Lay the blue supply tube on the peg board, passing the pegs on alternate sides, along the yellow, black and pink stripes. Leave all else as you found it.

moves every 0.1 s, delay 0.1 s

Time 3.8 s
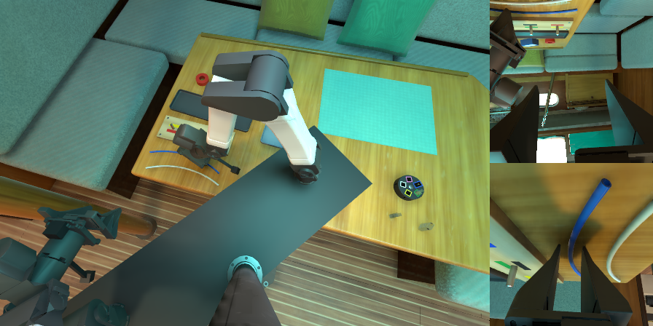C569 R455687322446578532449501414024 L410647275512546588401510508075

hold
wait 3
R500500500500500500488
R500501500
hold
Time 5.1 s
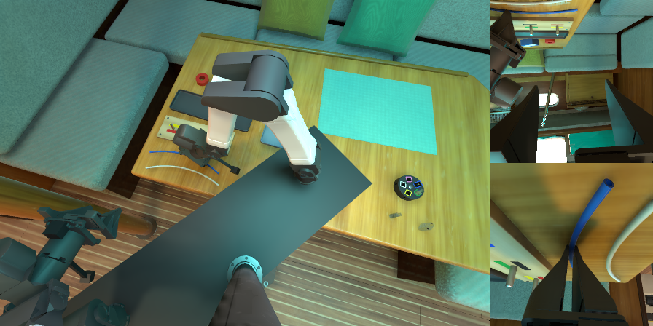C569 R455687322446578532450500414005 L410647275512546588401510508075

R500484498501499502500
R499473497501496502500
R496467497501493501500
R495466497500490499500
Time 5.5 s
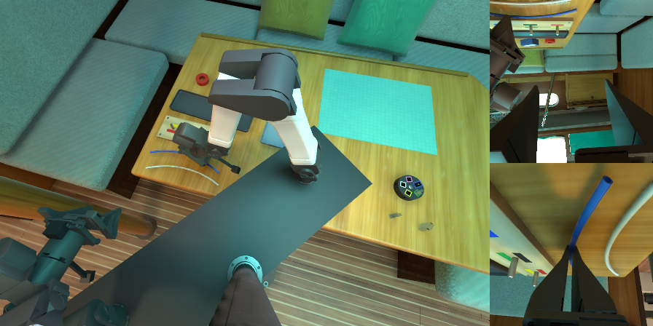C569 R455681322444577531452501412004 L410647275512546588401510508075

R495469497499488497507
R497470500499490497500
R501469507500494497500
R507469519500500499500
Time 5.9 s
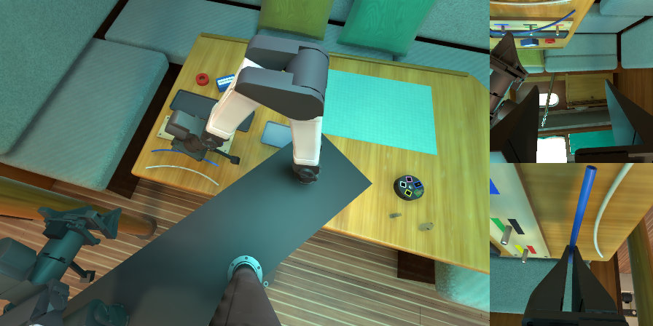C569 R454670321443579523464501407005 L410647275512546588401510508075

R512471529500505500500
R515479537499508501500
R516487540499509501500
R514497536500508501500
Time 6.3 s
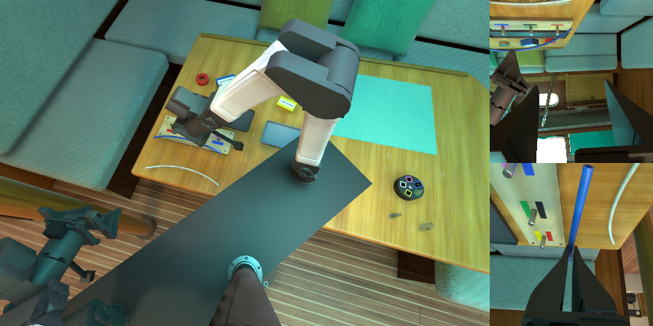C569 R459661332445580526458501409005 L410647275512546588401510508075

R512503530500507501500
R508507521
R505510514499503500500
R504509506
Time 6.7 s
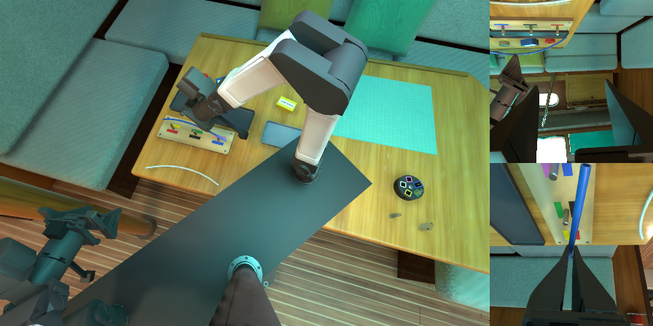C569 R463662343446579531451501413005 L410647275512546588401510508075

R503506502
hold
hold
hold
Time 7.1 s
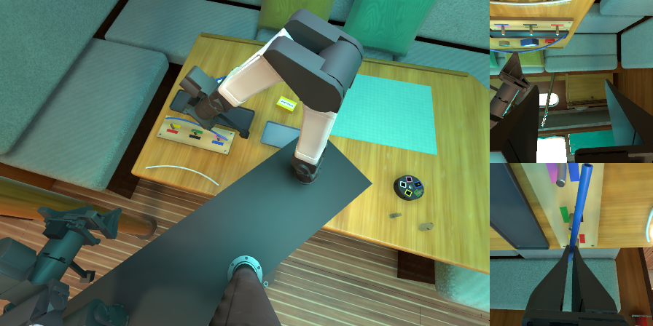C569 R464663344447579531450500413005 L410647275512546588401510508075

hold
hold
hold
hold
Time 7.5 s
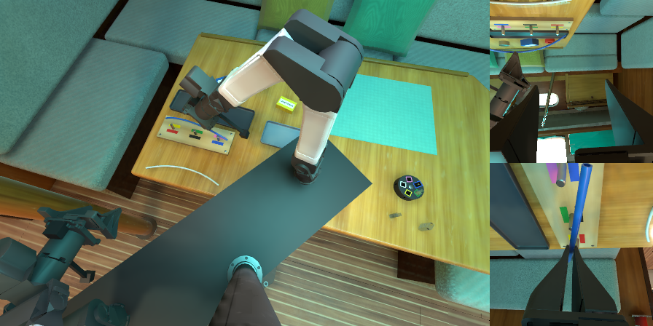C569 R464663344448579531450500413005 L410647275512546588401510508075

hold
hold
hold
hold
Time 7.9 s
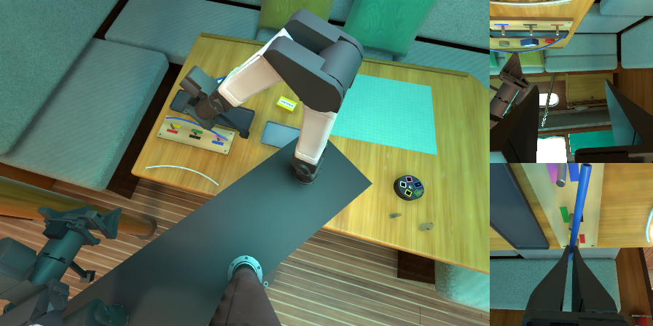C569 R464663344448579531450500413005 L410647275512546588401510508075

hold
hold
hold
hold
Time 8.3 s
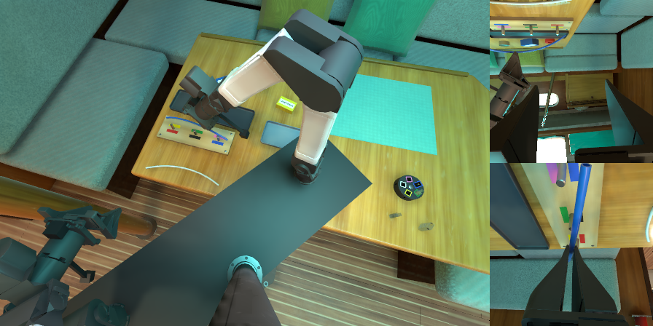C569 R464663344448579531450500413005 L410647275512546588401510508075

hold
hold
hold
hold
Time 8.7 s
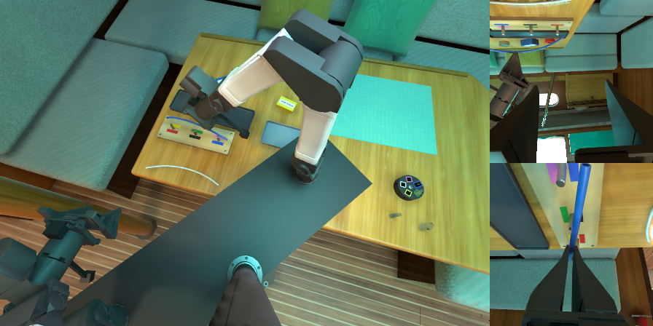C569 R464663344448579531450500413005 L410647275512546588401510508075

hold
hold
hold
hold
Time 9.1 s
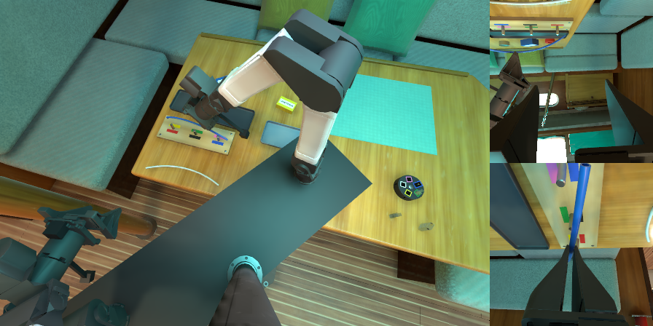C569 R464663344448579531450500413005 L410647275512546588401510508075

hold
hold
hold
hold
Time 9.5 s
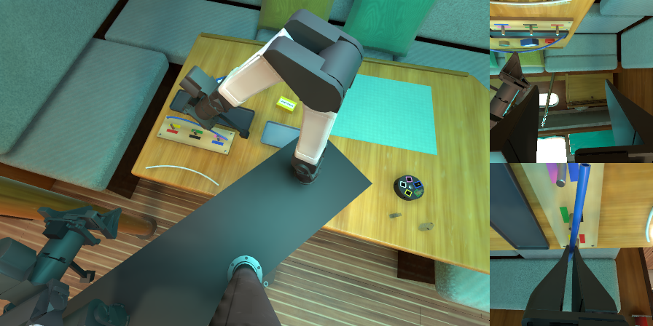C569 R464663344448579531450500413005 L410647275512546588401510508075

R501506501501499499500
R501510501501498499500
R500516498502495498500
R497520493503491496500
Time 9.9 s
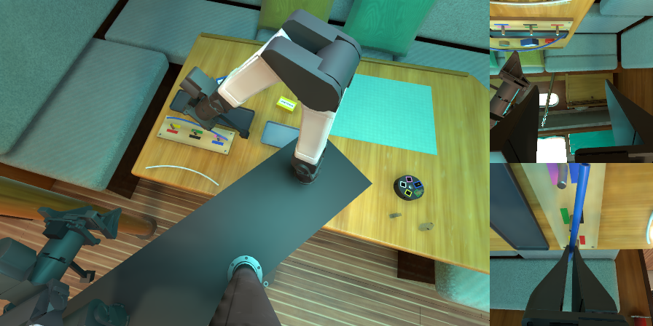C569 R464665344448580531452502413005 L410647275512546588401510508075

R494523490503488492500
R492524487503487488500
R493523491502489484500
R497520497502492482500
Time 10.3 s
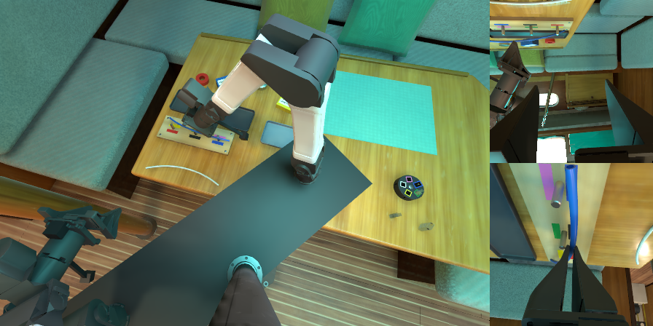C569 R461674340453584526465509407005 L410647275512546588401510508075

R502516504502492483500
R506511508502490486500
R507506509503485489500
R506503511503482493500
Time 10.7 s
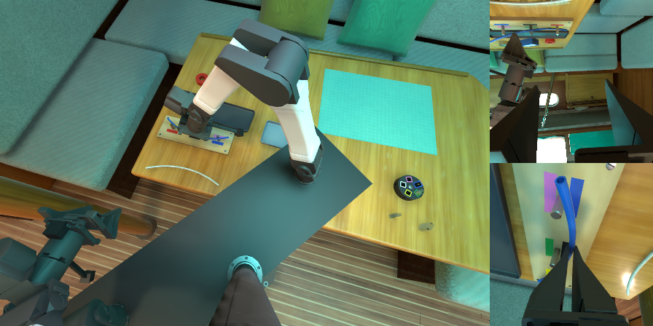C569 R462679341467592523479517404005 L410647275512546588401510508075

R506503512502483498500
R505504510499486503500
R505508505496492509500
R503509501493498514500
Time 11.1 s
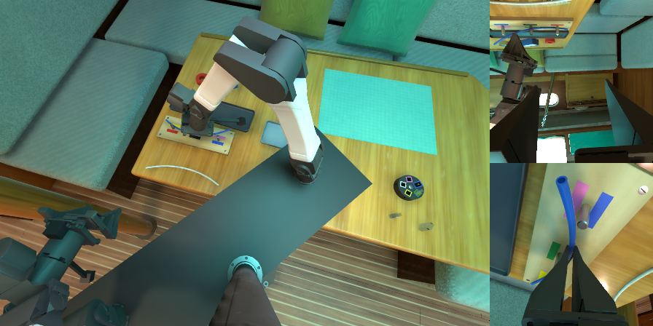C569 R464680345464591518499519402005 L410647275512546588401510508075

R501509500492502517500
R499507499492504518500
R498505498494505515500
R498504498495504511500
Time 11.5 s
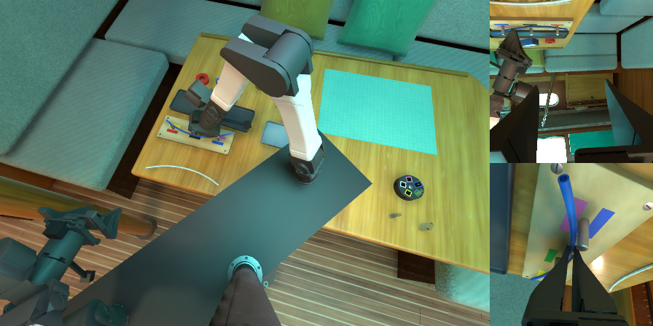C569 R464684345446583510493508401005 L410647275512546588401510508075

hold
R501502498498501502500
hold
hold
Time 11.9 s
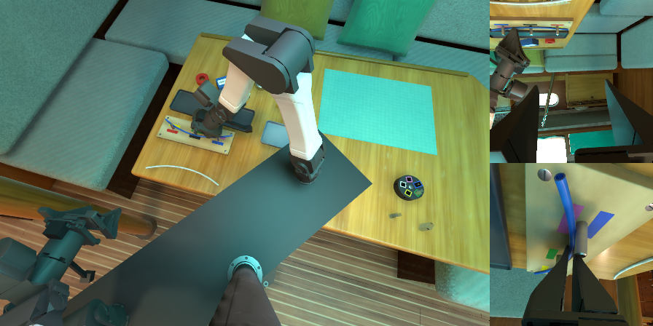C569 R464684345440579510490505401005 L410647275512546588401510508075

R502504498
R502505498
R502505499
R501504498499500500511
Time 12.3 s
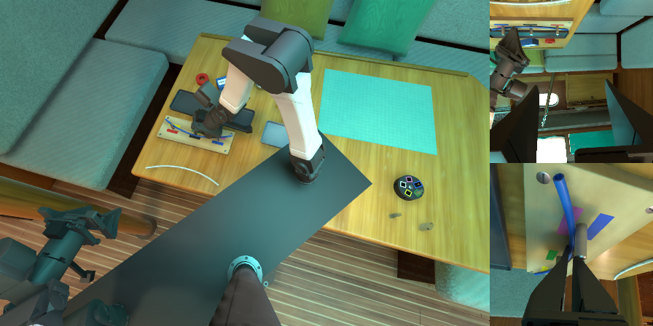C569 R464685345440579510490505401005 L410647275512546588401510508075

hold
R502503499
hold
R502502498
R504498497
R507493497
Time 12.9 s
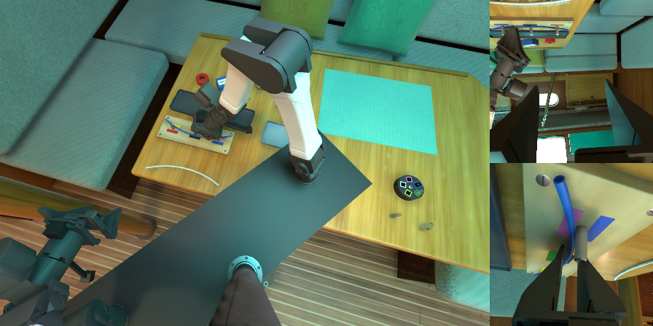C569 R464685345440579510490505401016 L410647275512546588401510508075

R512483496
R514473497499500500520
R517464498500500499500
R519459498500500499540
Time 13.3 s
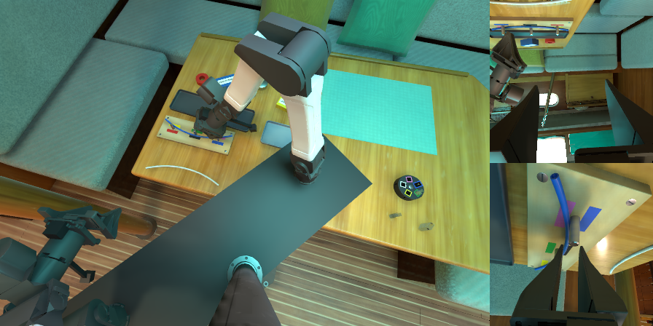C569 R469676344441580510490505401036 L410647275512546588401510508075

R521457497499500497528
R523458496499500496517
R518465497499500496500
R512474499
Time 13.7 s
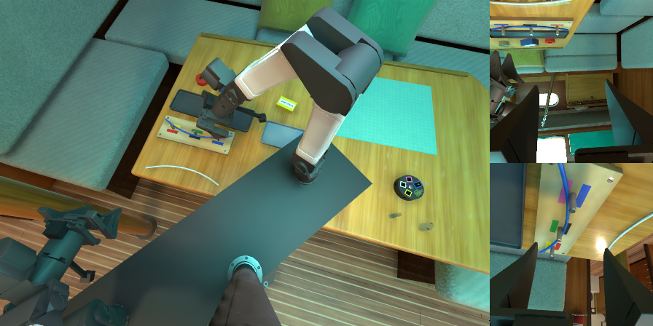C569 R477661343444582509490504401074 L410647275512546588401510508075

R505484501
hold
hold
R499497501
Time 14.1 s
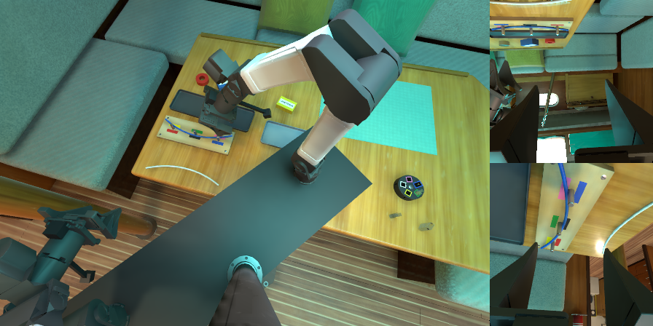C569 R478658343445583509490504401074 L410647275512546588401510508075

hold
hold
hold
hold
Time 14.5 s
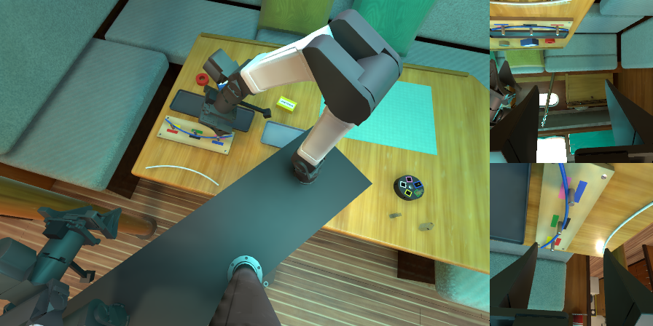C569 R478658343445583509490504401074 L410647275512546588401510508075

hold
hold
hold
hold
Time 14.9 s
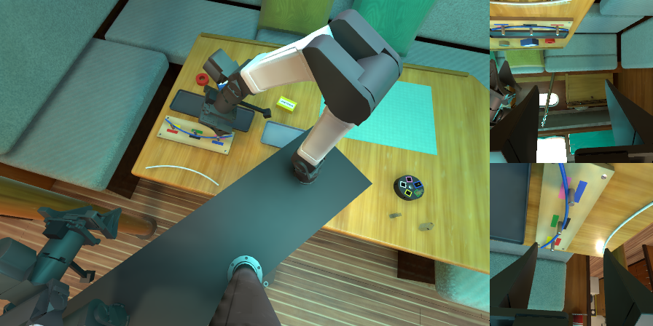C569 R478658343445583509490504401074 L410647275512546588401510508075

done
